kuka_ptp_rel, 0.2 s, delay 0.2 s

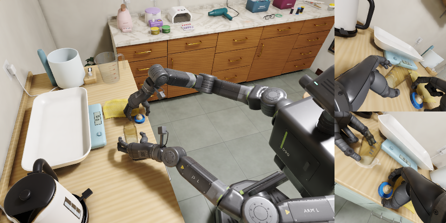R joints 77 59 -38 84 63 -83 13, 607 -433 911, 0 0 -100, 100 0 0, 64, tips 15 9 124, 24 88 126, 6 87 125, -10 40 66, -21 39 59. L joints 94 -12 -84 51 36 -25 122, 665 -299 932, 10 -93 -36, -99 -11 0, 73, tips 15 -4 125, 24 -92 126, 6 -92 125, -10 -40 66, -21 -39 60. Torso joints 159. Camera 695 268 1618, -22 -68 -70, -95 31 0

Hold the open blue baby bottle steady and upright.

R: PTP_REL {A1 -0.14, A2 0.14, A3 0.04, A4 0.01, A5 0.10, A6 0.13, A7 -0.07}
R: GRIP(39.7)
R: SET_thumb({thumb_x 0.4, thumb_y 11.5, thumb_z -0.5})
R: SET_index({index_x -0.5, index_y -7.0, index_z -0.4})
R: SET_middle({middle_x 0.0, middle_y -5.1, middle_z -0.9})
R: SET_little({little_x -1.1, little_y 0.3, little_z 0.5})
L: PTP_REL {A1 0.06, A2 -0.38, A3 -0.04, A4 -0.58, A5 0.29, A6 0.17, A7 -0.26}
L: GRIP(45.9)
L: SET_thumb({thumb_x 0.0, thumb_y -7.1, thumb_z 0.0})
L: SET_index({index_x 0.0, index_y 6.9, index_z 0.0})
L: SET_middle({middle_x 0.0, middle_y 7.6, middle_z -0.5})
L: SET_little({little_x -0.2, little_y 1.3, little_z -0.2})
